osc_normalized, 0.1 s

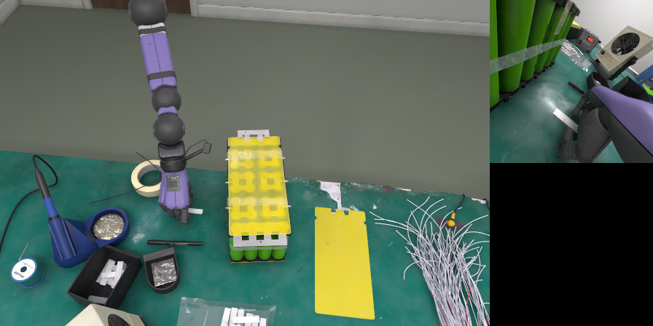R 541 206 -4, -1 11 -99, 100 10 0, 10, tips 18 27 104, 18 68 105, 6 36 87, -9 32 78, -18 32 70. Base. Camera 1039 407 883, -61 -6 -79, -11 99 1

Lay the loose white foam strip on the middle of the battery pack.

[0.000, 0.000, -0.003, 0.000, 0.000, 0.000, 0.80, 0.000, 0.016, 0.000, 0.002, -0.014, 0.001, 0.000, 0.000, 0.000, 0.000, 0.000, 0.000, 0.000, 0.000, 0.000, 0.000, 0.000, 0.000]
